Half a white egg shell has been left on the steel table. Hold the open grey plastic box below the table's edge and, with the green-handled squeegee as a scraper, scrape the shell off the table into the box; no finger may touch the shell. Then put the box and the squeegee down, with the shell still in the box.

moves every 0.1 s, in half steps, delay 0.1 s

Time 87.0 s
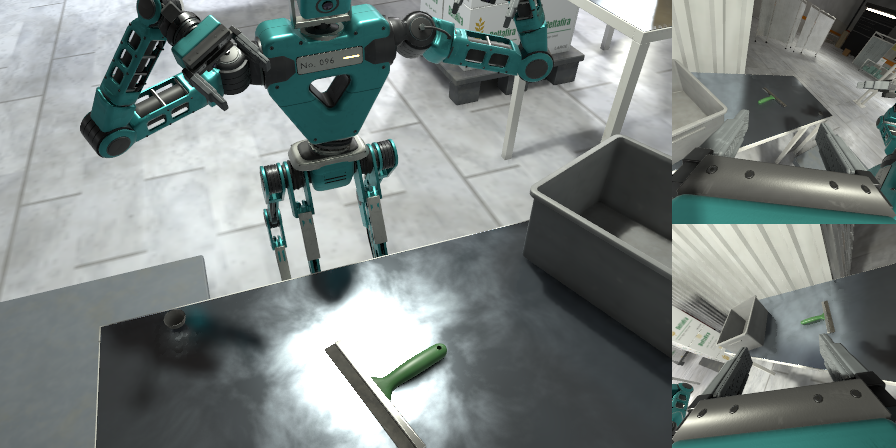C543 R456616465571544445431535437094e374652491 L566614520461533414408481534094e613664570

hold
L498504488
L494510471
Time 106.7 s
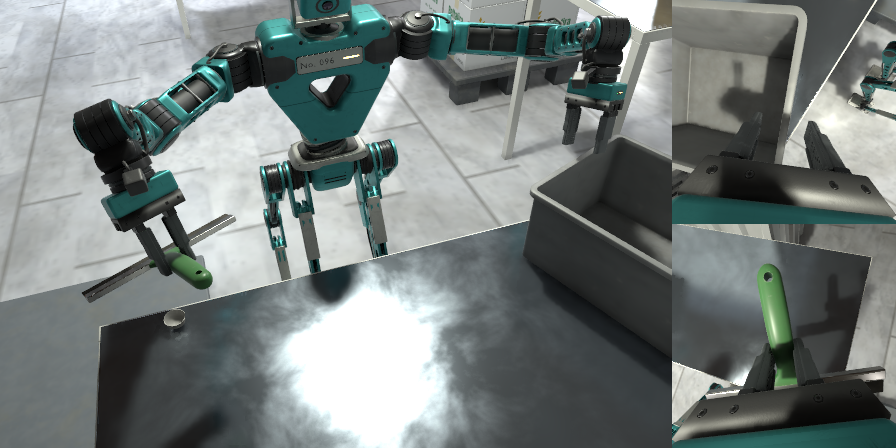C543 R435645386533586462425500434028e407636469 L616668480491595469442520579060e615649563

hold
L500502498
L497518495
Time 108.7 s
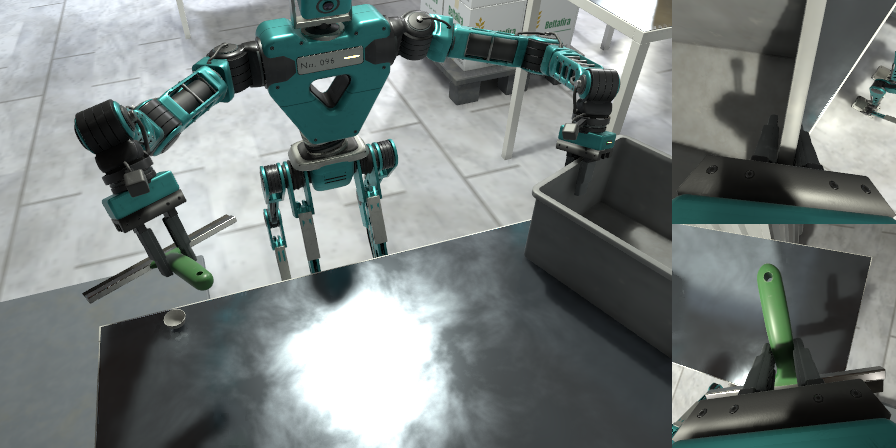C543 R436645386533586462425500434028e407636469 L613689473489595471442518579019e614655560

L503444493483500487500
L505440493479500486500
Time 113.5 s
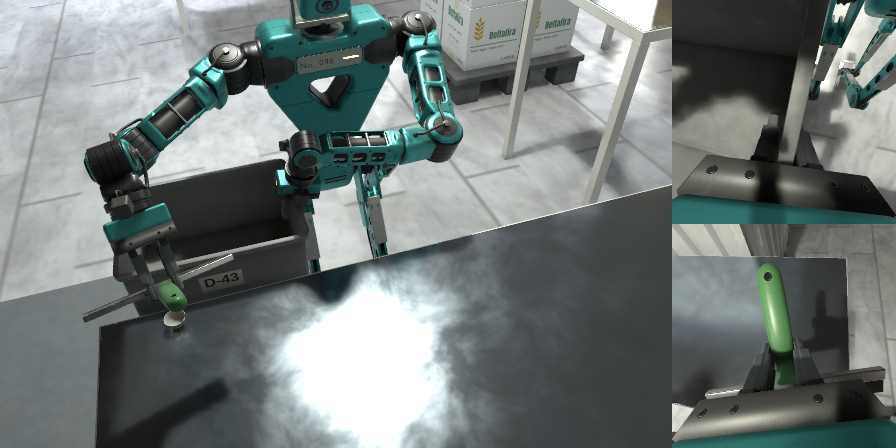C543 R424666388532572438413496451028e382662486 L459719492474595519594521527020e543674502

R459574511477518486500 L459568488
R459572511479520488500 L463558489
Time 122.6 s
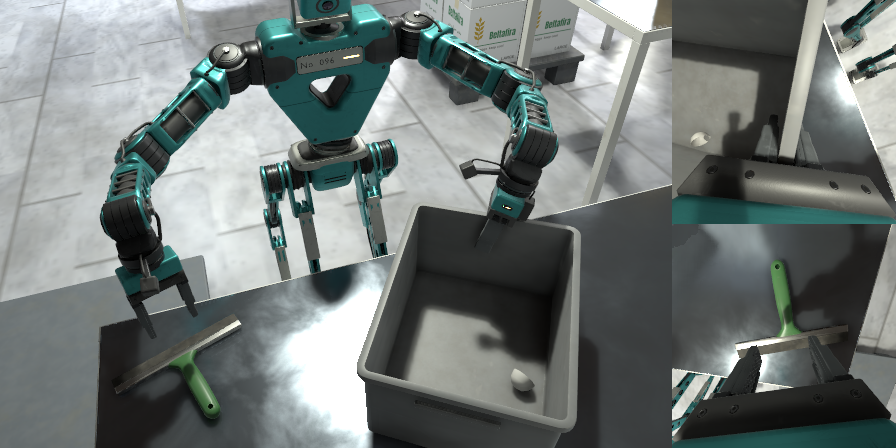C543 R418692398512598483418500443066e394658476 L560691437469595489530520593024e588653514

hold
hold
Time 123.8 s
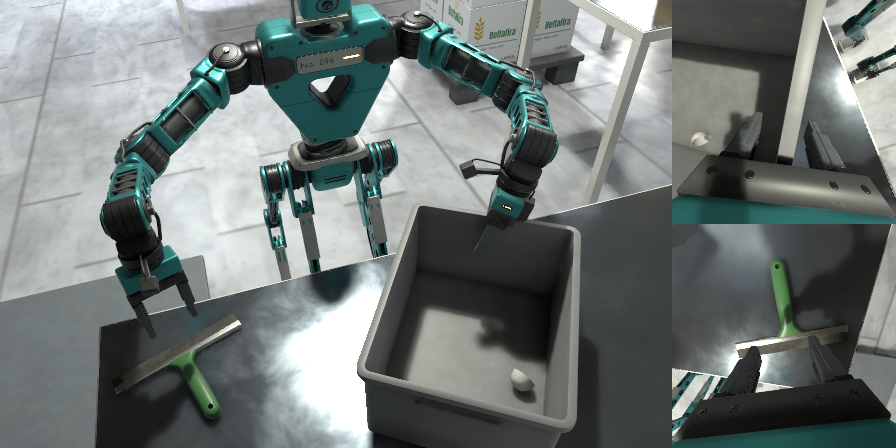C543 R418692398512598483418500443066e394659476 L560690437469594489530521593060e589653514

L513462503
L516454507
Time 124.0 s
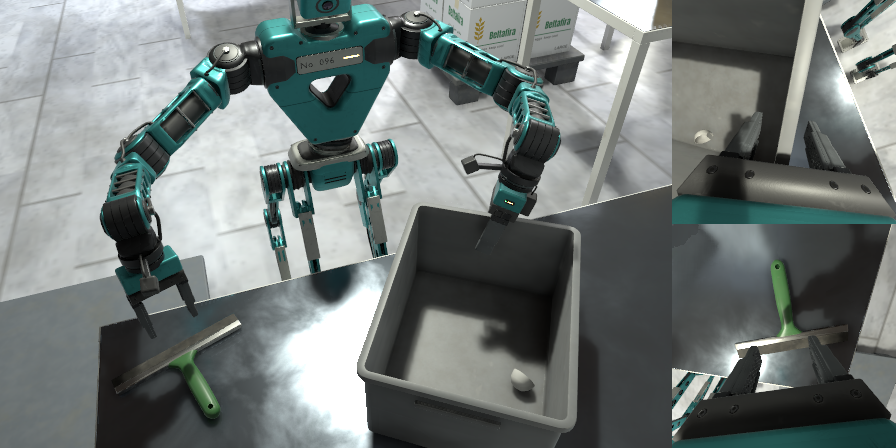C543 R418692398512598483418500443066e394659476 L561687437469594489530521593060e589651514

L518442508
L522434508
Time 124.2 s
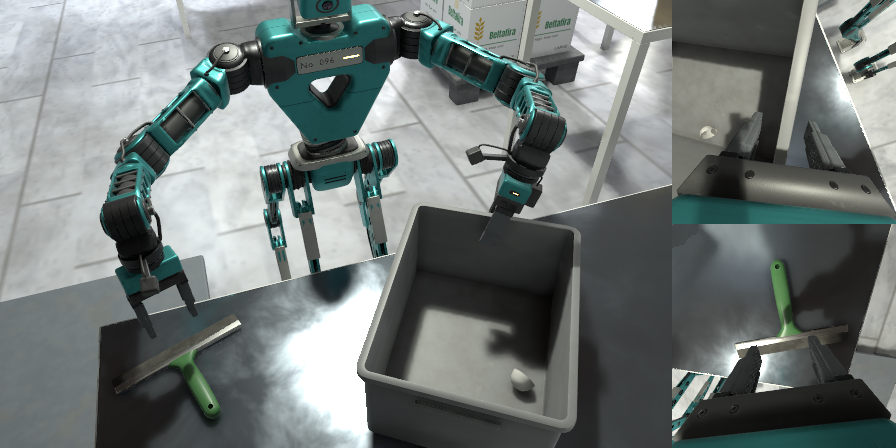C543 R418692398512598483418500443066e394659476 L563681438469594489530521593060e590648514

L522432506
L520434506
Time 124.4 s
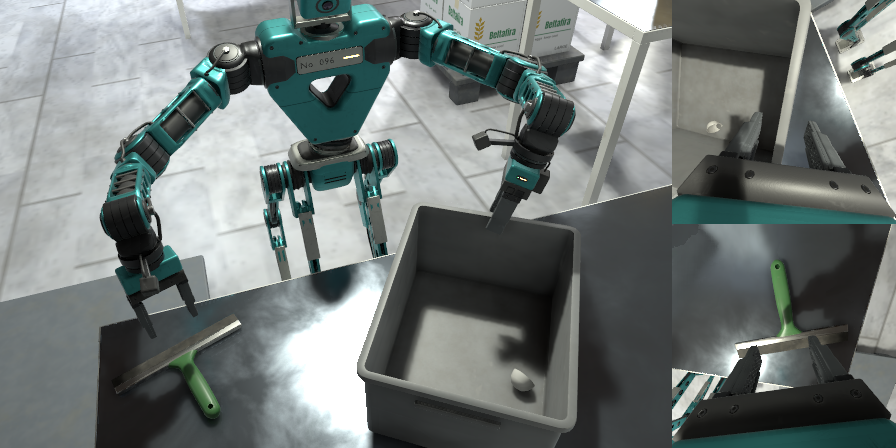C543 R418692398512598483418500443066e394659476 L566673439469594489530521593060e590644514

L518442507
L516452507
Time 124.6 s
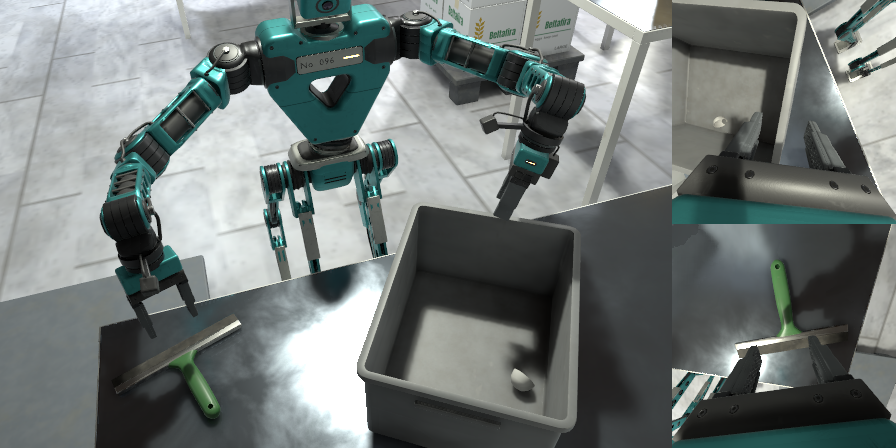C543 R418692398512598483418500443066e394659476 L568666439469594489530521593060e589640514

L511466504
L507476503
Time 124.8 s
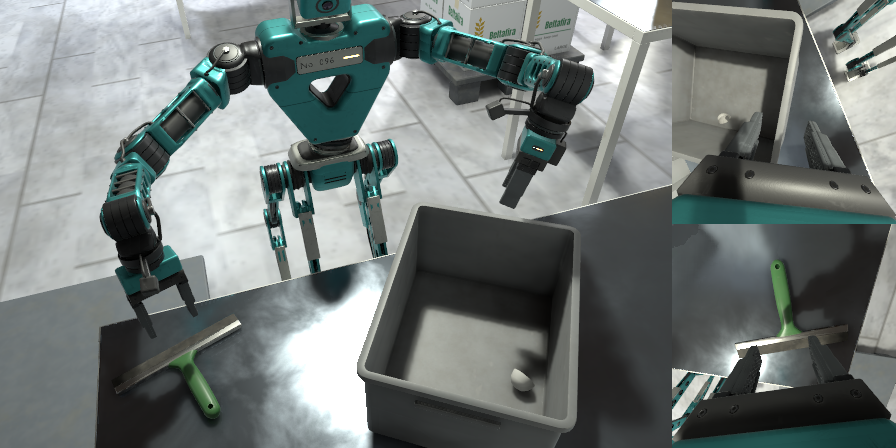C543 R418692398512598483418500443066e394659476 L569661440469594489530521593060e589638514

L504488501
hold
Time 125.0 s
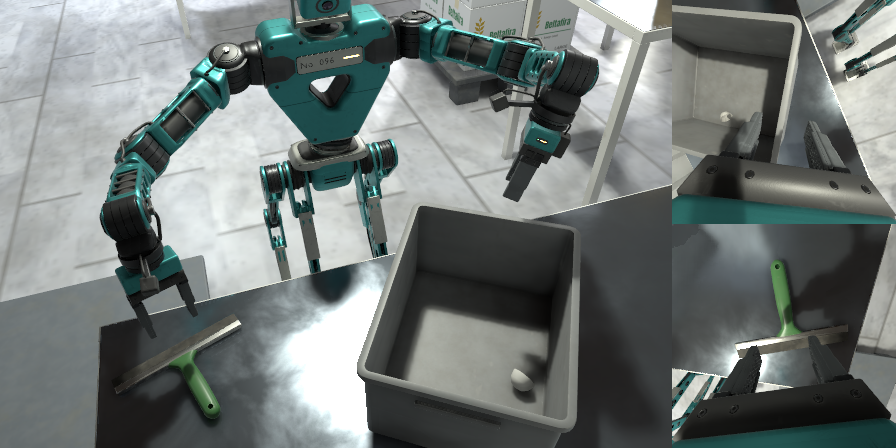C543 R418692398512598483418500443066e394659476 L570659440469594489530521593060e589637514

L500500500
hold
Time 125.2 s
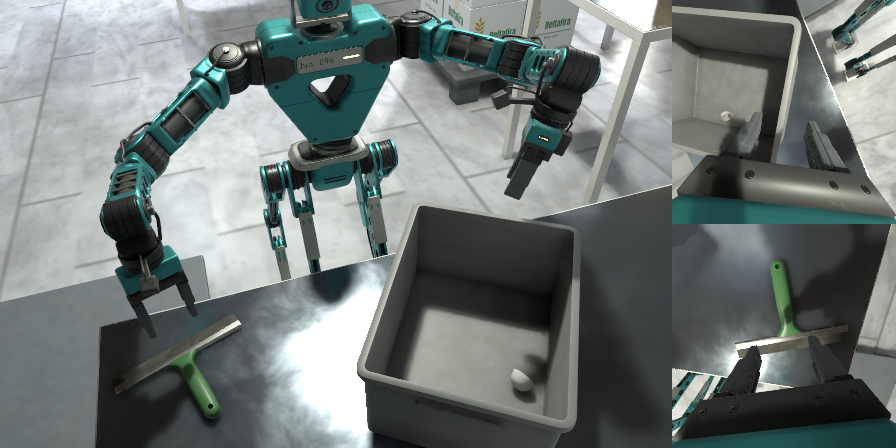C543 R418692398512598483418500443066e394659476 L570659440469594489530521593060e589637514

hold
hold
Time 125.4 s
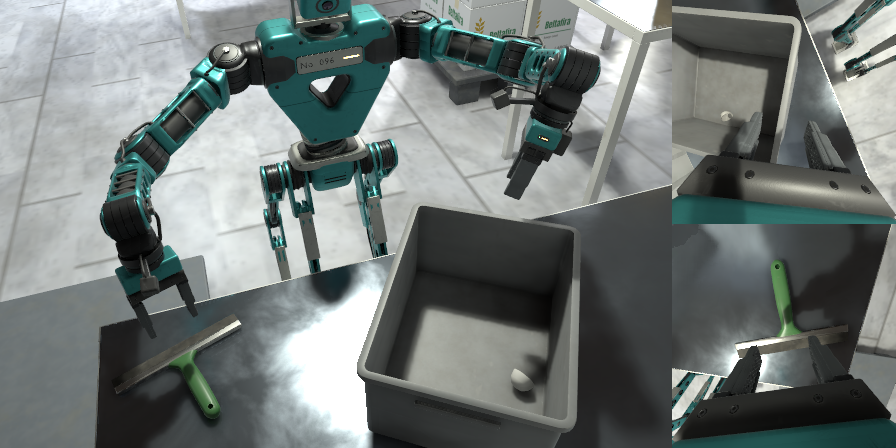C543 R418692398512598483418500443066e394659476 L570659440469594489530521593060e589637514

hold
hold
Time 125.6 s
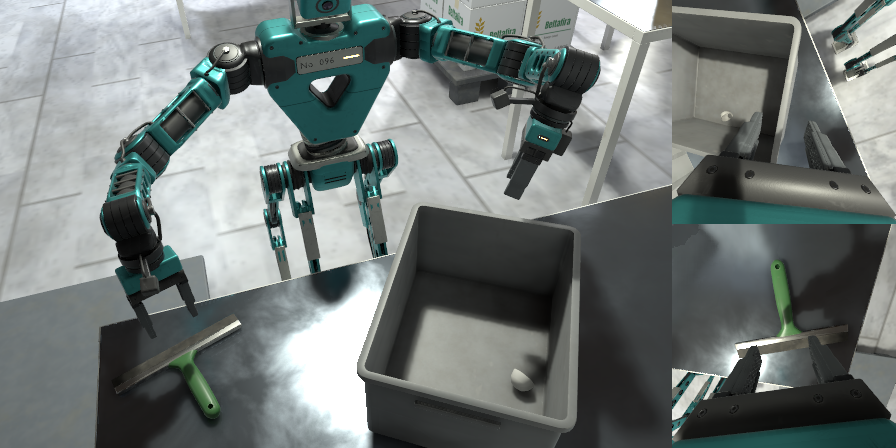C543 R418692398512598483418500443066e394659476 L570659440469594489530521593060e589637514

hold
hold
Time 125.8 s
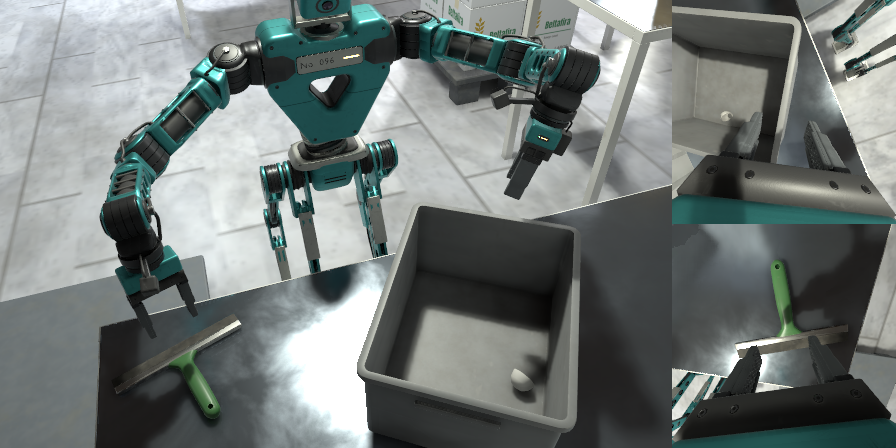C543 R418692398512598483418500443066e394659476 L570659440469594489530521593060e589637514

done
